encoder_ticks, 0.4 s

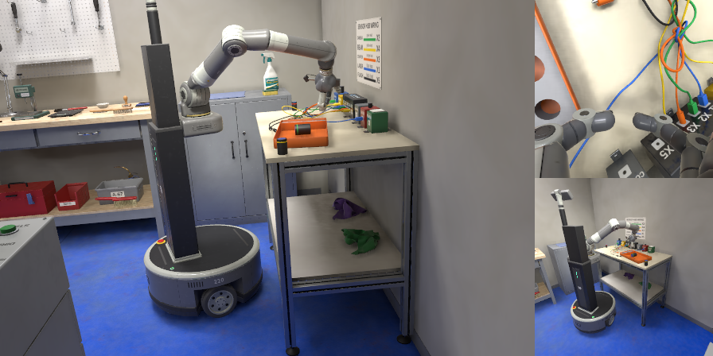R joints 73 52 64 81 -46 83 -82, 613 -261 944, 16 38 -91, 69 62 38, 22, tips 0 -24 158, 30 124 157, 0 22 160, -30 125 156. Torso joints 660. Base. Camera -406 -2128 1274, 33 89 -30, 93 -37 -8
2879,2645,2776,2972,1520,2992,1117,22,0,-24,158,30,124,157,0,22,160,-30,125,156,660,0,0,2048

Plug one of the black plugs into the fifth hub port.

2844,2544,2639,3066,1596,2883,1332,22,0,-24,158,30,125,158,0,22,160,-30,125,156,661,0,0,2048
